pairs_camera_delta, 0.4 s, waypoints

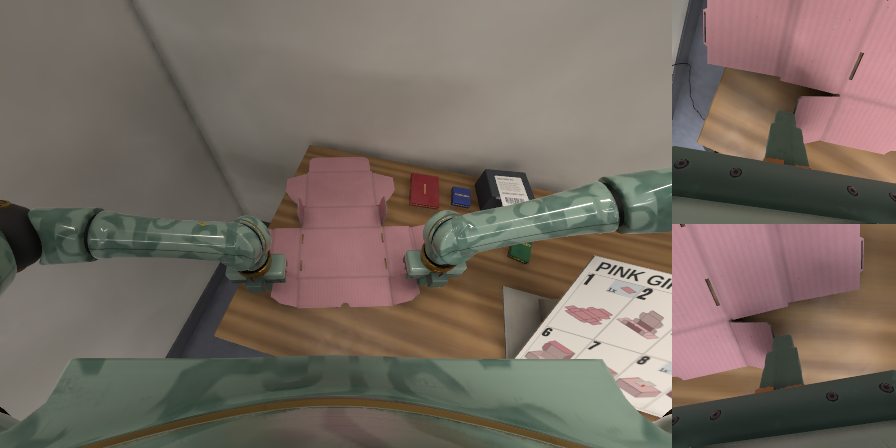R 206 134 603, 5 54 84, 100 -4 -3, 0. L -162 143 598, -3 54 84, 100 0 4, 0. Base. Head 0 57. Camera 1435, 0 -54 -84

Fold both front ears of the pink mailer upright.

R: position x=+18 y=+19 z=+30 rotation rx=-0.3 ry=-10.2 rz=+6.6 | L: position x=-17 y=+19 z=+29 rotation rx=+0.2 ry=+10.2 rz=-6.5 grip=+1 | base forward=+0 left=+0 turn_left=+0.0 | head pan=+0.1 tilt=+0.0
